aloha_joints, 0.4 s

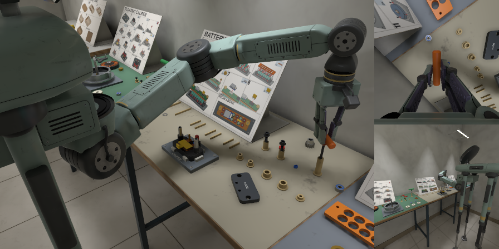R joints -15 106 79 79 76 103 57, 736 -254 133, 0 0 -100, -83 56 0, 18. Torso joints 586. Base. Camera 87 -585 572, 48 71 -52, 81 -59 -5
[-0.256, 1.847, 1.387, 1.374, 1.332, 1.798, 0.990, 0.15, 0.586, 0.000, 0.000, 0.000]

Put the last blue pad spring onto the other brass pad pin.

[-0.252, 1.821, 1.356, 1.375, 1.362, 1.822, 1.527, 0.20, 0.586, 0.000, 0.000, 0.000]
